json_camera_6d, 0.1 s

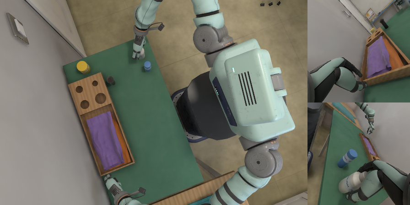R -64 -243 1133, 0 11 99, -40 91 -10, 54, tips 12 6 105, 17 73 105, 4 73 105. L -184 333 1063, -21 -7 98, 74 64 20, 7, tips 12 -26 105, 13 -53 105, 5 -37 63. Base. Camera 1165, 0 -11 -99
{"right": {"position": [-0.064, -0.243, 1.133], "rotation": [0.915, 0.401, -0.044, -0.403, 0.910, -0.098], "gripper": 0.054, "thumb": [0.012, 0.006, 0.105], "index": [0.017, 0.073, 0.105], "middle": [0.004, 0.073, 0.105]}, "left": {"position": [-0.184, 0.333, 1.063], "rotation": [0.638, -0.765, 0.085, 0.741, 0.640, 0.203], "gripper": 0.007, "thumb": [0.012, -0.026, 0.105], "index": [0.013, -0.053, 0.105], "middle": [0.005, -0.037, 0.063]}, "base": [0.000, 0.000, 0.000]}

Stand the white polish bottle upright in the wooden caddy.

{"right": {"position": [-0.064, -0.243, 1.134], "rotation": [0.915, 0.402, -0.046, -0.404, 0.909, -0.099], "gripper": 0.055, "thumb": [0.012, 0.006, 0.105], "index": [0.017, 0.074, 0.105], "middle": [0.004, 0.073, 0.105]}, "left": {"position": [-0.183, 0.333, 1.063], "rotation": [0.638, -0.765, 0.085, 0.741, 0.640, 0.204], "gripper": 0.007, "thumb": [0.012, -0.025, 0.105], "index": [0.013, -0.053, 0.105], "middle": [0.005, -0.037, 0.063]}, "base": [0.000, 0.000, 0.000]}
